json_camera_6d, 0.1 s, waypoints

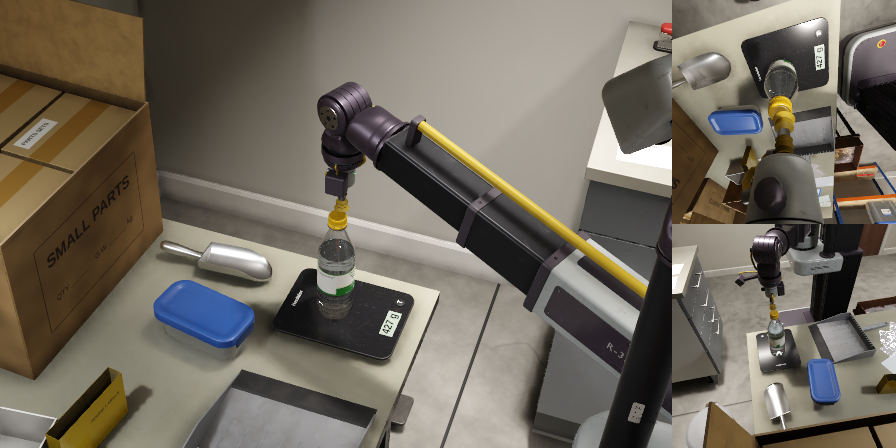R 9 -27 1661, -2 76 65, 94 24 -25, 0. Camera 1306, 2 -76 -65
{"arm": {"position": [0.009, -0.027, 1.661], "rotation": [0.343, -0.603, 0.720, 0.939, 0.237, -0.248], "gripper": 0.000}}

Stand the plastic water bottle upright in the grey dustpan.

{"arm": {"position": [0.006, -0.023, 1.664], "rotation": [0.342, -0.603, 0.721, 0.939, 0.238, -0.247], "gripper": 0.000}}
